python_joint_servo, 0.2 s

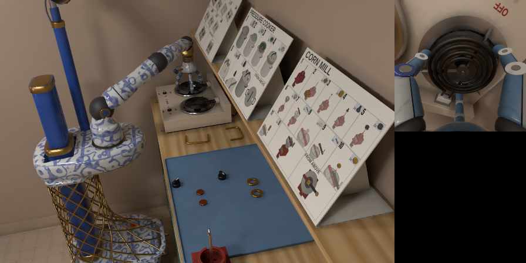R joints -18 63 57 53 -49 84 -28, 524 391 101, 0 -2 -100, 2 100 -2, 130, tips 0 -68 149, 68 33 147, -66 36 146. Torso joints 551. Base. Camera 264 -1654 1034, 11 85 -52, 98 -18 -8
arm.servo_j([-0.317, 1.098, 0.995, 0.931, -0.856, 1.468, -0.486])
arm.gripper.move(0.130)
arm.move_thumb(0.000, -0.068, 0.149)
arm.move_index(0.068, 0.033, 0.147)
arm.move_middle(-0.066, 0.036, 0.146)
torso.move(0.551)
base.move(0.000, 0.000, 0.000)

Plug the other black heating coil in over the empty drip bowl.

arm.servo_j([-0.294, 1.100, 1.040, 0.965, -0.894, 1.469, -0.485])
arm.gripper.move(0.115)
arm.move_thumb(0.000, -0.013, 0.140)
arm.move_index(-0.010, -0.006, 0.124)
arm.move_middle(0.010, -0.006, 0.125)
